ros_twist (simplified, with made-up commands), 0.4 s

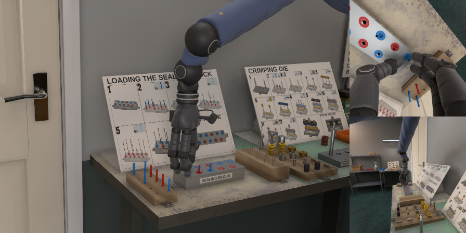R 776 25 62, -5 7 -100, -11 99 8, 15, tips 0 -21 176, 15 17 178, -15 16 178. Base. Camera 167 1181 559, 47 -84 -26, -87 -50 3

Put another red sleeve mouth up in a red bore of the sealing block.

twist: {linear: {x: 0.087, y: 0.042, z: 0.085}, angular: {x: 0.00, y: 0.00, z: 0.00}}
gripper: {position: 0.013}
thumb: {thumb_x: 0.000, thumb_y: 0.012, thumb_z: 0.000}
index: {index_x: 0.000, index_y: 0.000, index_z: 0.000}
middle: {middle_x: 0.000, middle_y: 0.000, middle_z: 0.000}
cmd_vel: {linear: {x: 0.000, y: 0.000}, angular: {z: 0.000}}
